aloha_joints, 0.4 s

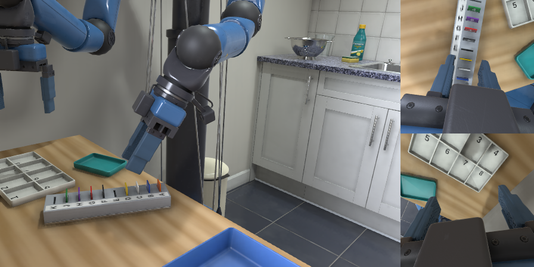R joints 13 18 97 0 -115 -13, 521 -317 143, 0 0 -100, 0 -100 0, 94. L joints -18 36 52 25 -71 -57, 648 -68 89, 16 -47 -87, -95 -32 0, 40. Torso joints 733. Camera 1199 40 332, -95 1 -32, 0 100 5
[-0.322, 0.635, 0.911, 0.434, -1.240, -0.997, 0.42, 0.226, 0.320, 1.690, 0.000, -2.009, -0.226, 1.00, 0.733]

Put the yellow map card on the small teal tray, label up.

[-0.333, 0.683, 0.735, 0.454, -1.121, -1.045, 0.42, 0.226, 0.320, 1.689, 0.000, -2.009, -0.226, 1.00, 0.733]
